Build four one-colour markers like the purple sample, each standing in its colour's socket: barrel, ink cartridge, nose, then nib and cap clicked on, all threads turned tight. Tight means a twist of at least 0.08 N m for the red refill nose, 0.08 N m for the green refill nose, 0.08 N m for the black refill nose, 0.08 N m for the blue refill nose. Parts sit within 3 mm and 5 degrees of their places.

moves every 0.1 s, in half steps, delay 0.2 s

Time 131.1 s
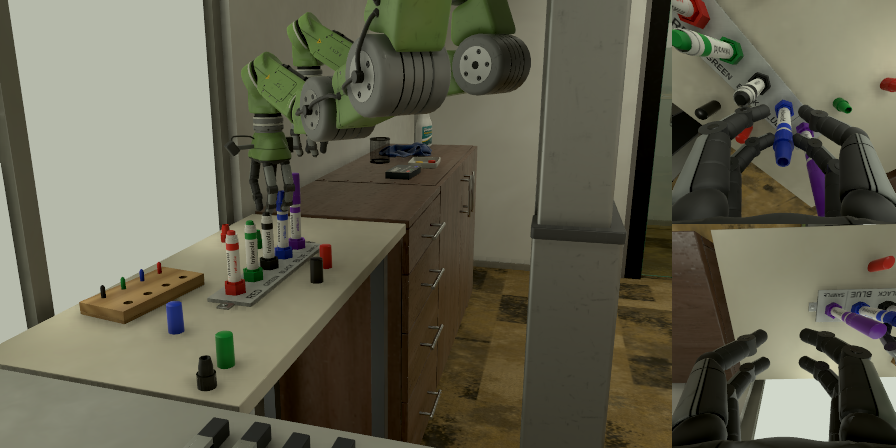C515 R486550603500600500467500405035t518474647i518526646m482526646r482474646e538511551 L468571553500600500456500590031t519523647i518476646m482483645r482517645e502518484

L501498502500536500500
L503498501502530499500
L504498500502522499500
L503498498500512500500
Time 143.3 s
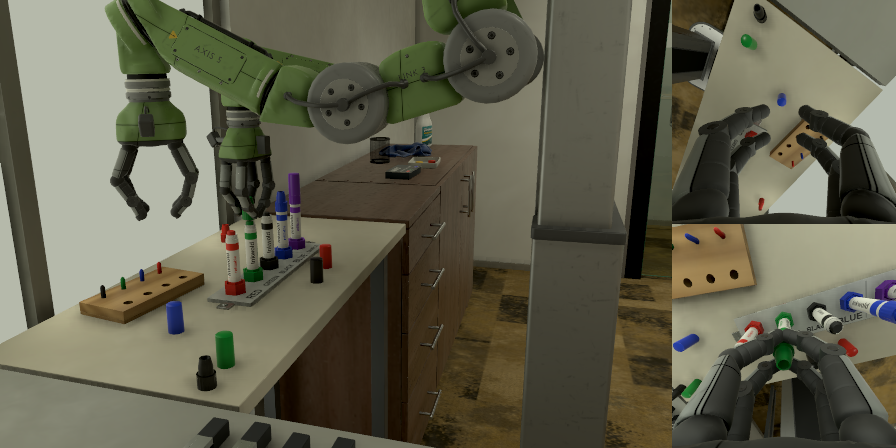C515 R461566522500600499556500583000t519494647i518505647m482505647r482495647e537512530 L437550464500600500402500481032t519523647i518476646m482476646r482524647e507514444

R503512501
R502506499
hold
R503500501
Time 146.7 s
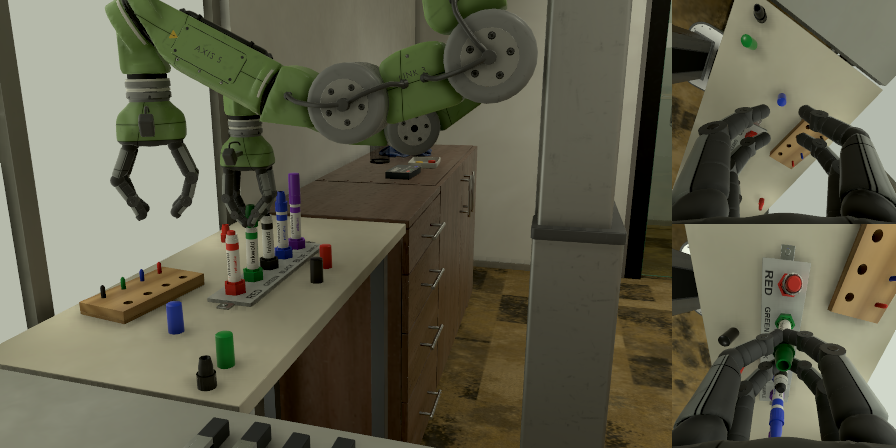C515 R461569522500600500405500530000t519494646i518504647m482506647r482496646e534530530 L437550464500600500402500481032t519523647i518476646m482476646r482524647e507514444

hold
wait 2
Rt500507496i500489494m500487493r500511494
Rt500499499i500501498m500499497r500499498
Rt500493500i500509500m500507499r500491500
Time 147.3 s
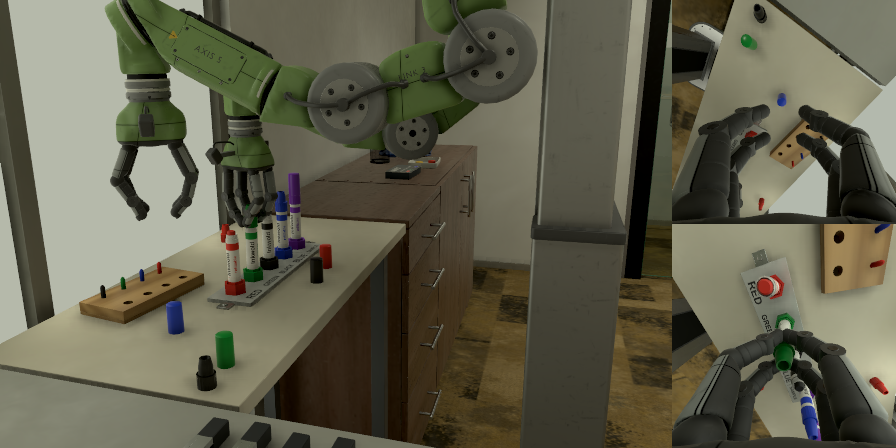C515 R461569522500600500418500557000t519494646i518504647m482506647r482496646e533532530 L437550464500600500402500481032t519523647i518476646m482476646r482524647e507514444

Ri500509500r500491500
Ri500508501m500506501r500493501
Ri500506501
Rt500499500m500502500
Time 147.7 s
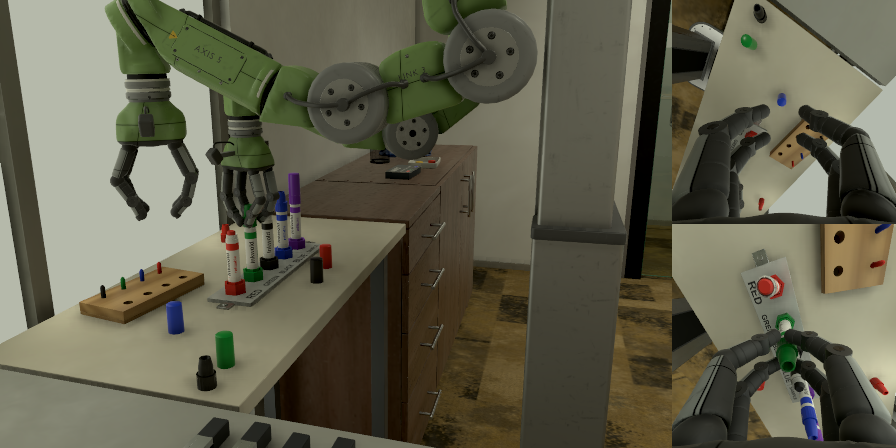C515 R461569522500600500418500557006t519488646i518510646m482511646r482490646e533532530 L437550464500600500402500481032t519523647i518476646m482476646r482524647e507514444

R503500501500494500500i500503500
R501500502500454500500i500500499
R501500502500412500500i500499500m500499500
R503500501501394502500m500499500
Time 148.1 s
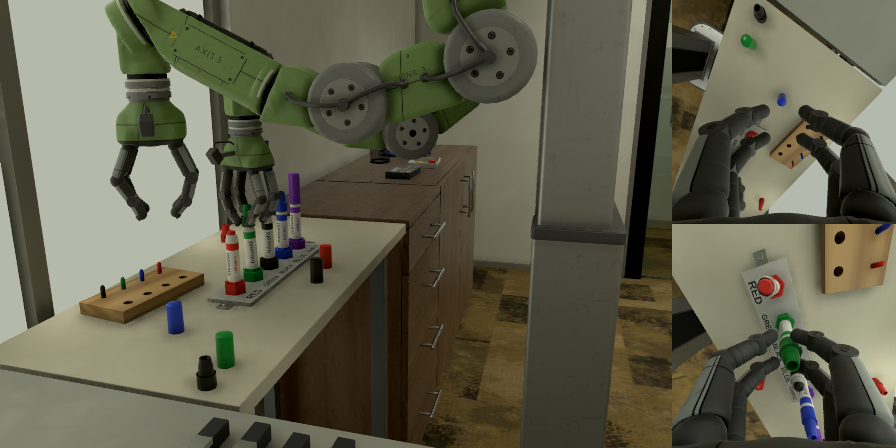C515 R461569522500600500416500555013t519486646i518515647m482514647r482487646e533532530 L437550464500600500402500481032t519523647i518476646m482476646r482524647e507514444

R502498499501392502500
R502498499500390500500i500499500
R503498501500390500500
R503500501500390500500
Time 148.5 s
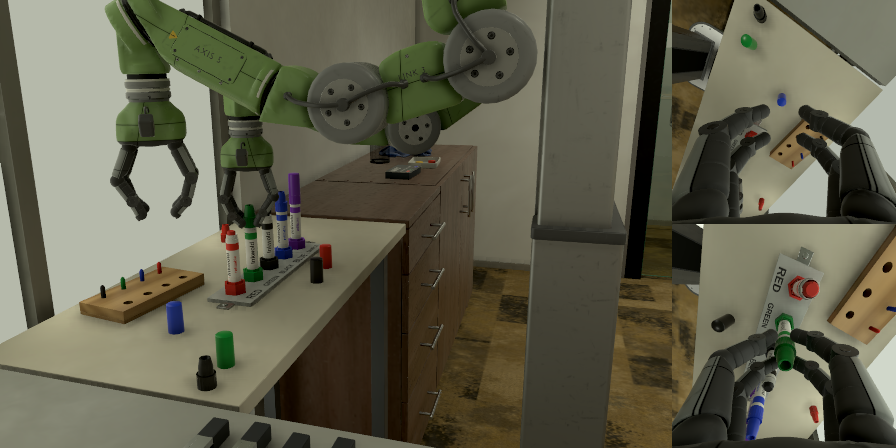C515 R461569522500600500401500484013t519486646i518515647m482514647r482487646e535530530 L437550464500600500402500481032t519523647i518476646m482476646r482524647e507514444

R500498500500390500500
R501498502500390500500
R503498501500390500500
R503500498501390502500
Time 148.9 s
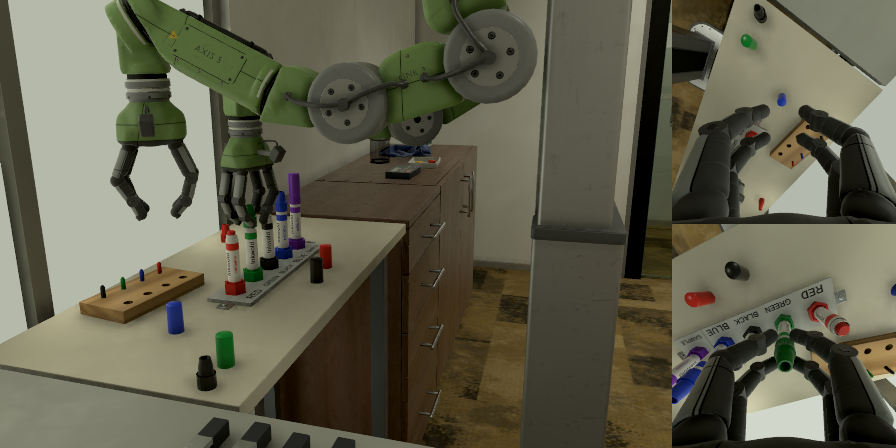C515 R461569522500600500446500416012t519486646i518514647m482514647r482487646e535526530 L437550464500600500402500481032t519523647i518476646m482476646r482524647e507514444

R502498499501390502500
R503500501502390499500
R503498501500392500500
R502498499500390500500
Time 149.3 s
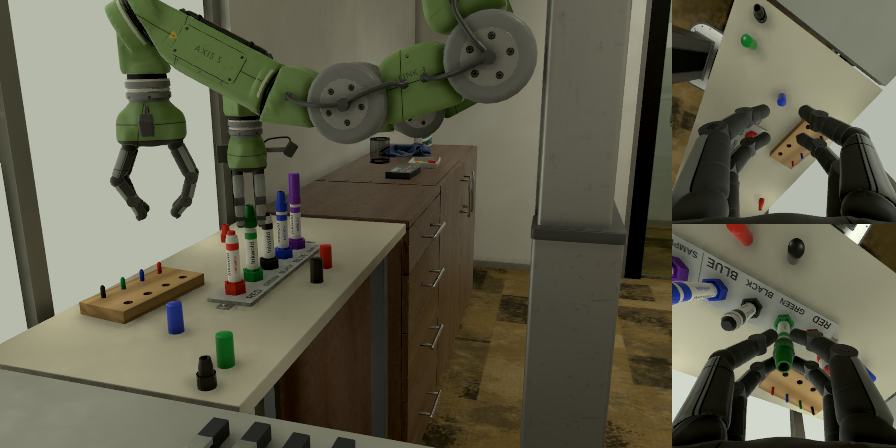C515 R461569522500600500527500404012t519486646i518514647m482514647r482487646e536522530 L437550464500600500402500481032t519523647i518476646m482476646r482524647e507514444

R501498502501390502500
R503500501501390502500
R503500501500390500500e500498500
R502498499500390500500
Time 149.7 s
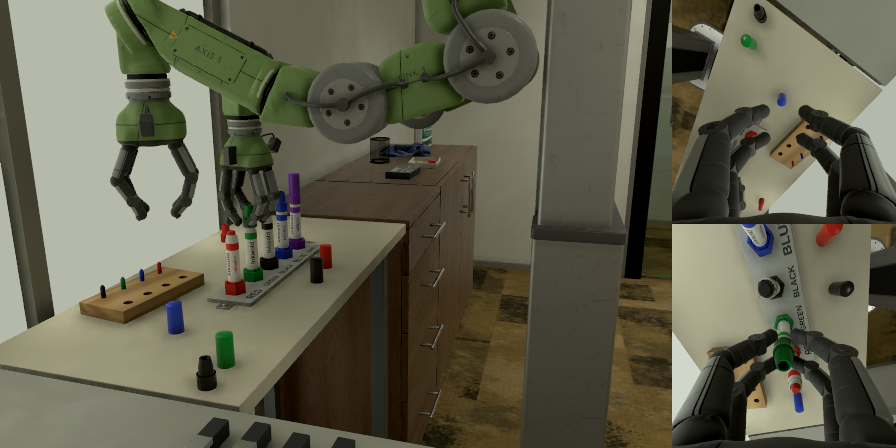C515 R461569522500600500590500455012t519486646i518514647m482514647r482487646e537519530 L437550464500600500402500481032t519523647i518476646m482476646r482524647e507514444

R502498499500390500500
R502498499500390500500
R503500501501390502500
R503500501501390502500
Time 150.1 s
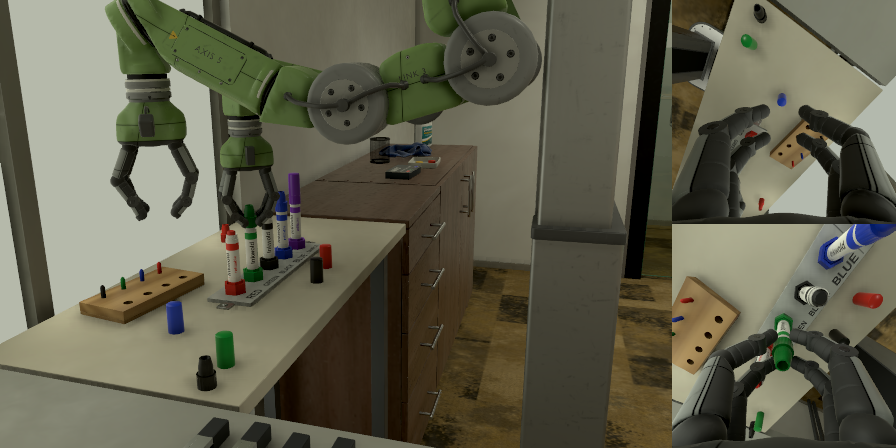C515 R461569522500600500593500537012t519486646i518514647m482514647r482487646e537517530 L437550464500600500402500481032t519523647i518476646m482476646r482524647e507514444

R503498501500390500500
R503498501500390500500
R502498499500398500500
R502500499500436500500
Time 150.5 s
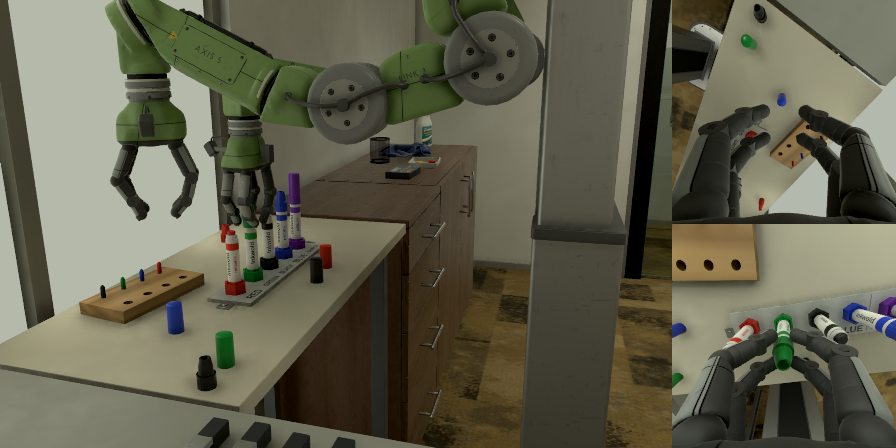C515 R461569522500600500534500594012t519486646i518514647m482514647r482487646e538513530 L438550464500600500402500481032t519523647i518476646m482476646r482524647e507514444

hold
hold
R503498501
Rt500502500i500497500m500497500r500502500
